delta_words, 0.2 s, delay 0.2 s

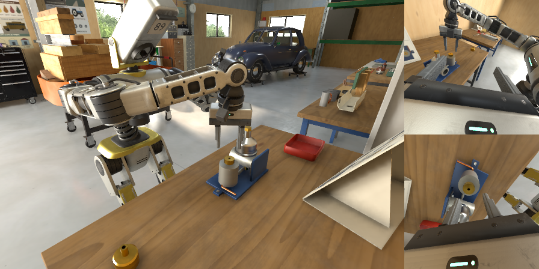R 78 291 541, 2 100 9, -99 1 12, 50. L 41 171 844, -27 19 -95, -96 4 28, 110. Base. Camera 1317, 0 43 90, 100 0 0

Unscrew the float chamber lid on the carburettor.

R right 1 down 2 near 12 tipnear 5 cw 5 tipleft 2 L right 0
